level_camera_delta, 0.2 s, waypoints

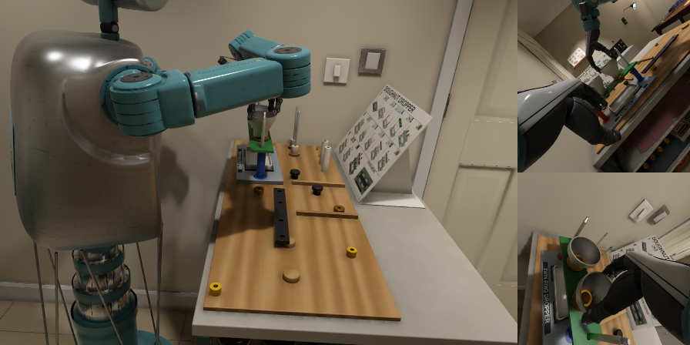R 33 335 1188, -1 100 -2, 70 3 71, 77, tips 15 -3 125, 21 89 126, 4 89 125. L -182 390 1315, 41 91 -11, -88 43 22, 54, tips 15 -12 125, 21 -81 126, 4 -82 125. Base. Camera 532, 3 41 91, 100 -7 0

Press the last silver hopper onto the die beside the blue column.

R500504500500500500485t501524502i499484499m500492499 L500500500500500500501t500500500i500500500m500500500 B500500500
